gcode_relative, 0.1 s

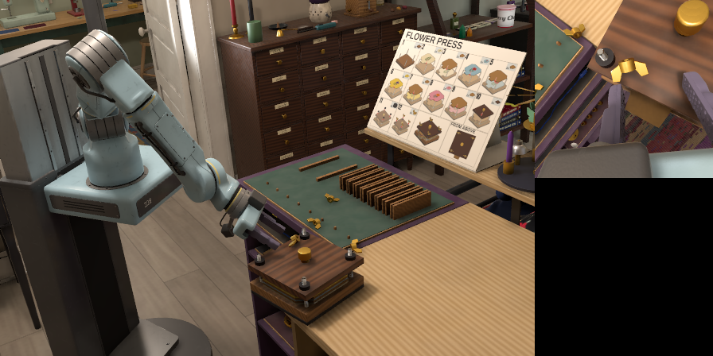R 601 -142 103, 76 18 -62, 22 -98 -2, 52. Base. Camera 1143 -1207 788, -42 80 -42, 90 42 -10

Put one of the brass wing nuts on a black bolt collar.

G91 G1 X-2.6 Y2.8 Z0.3 A0.2 B-1.7 C0.7 S51.9
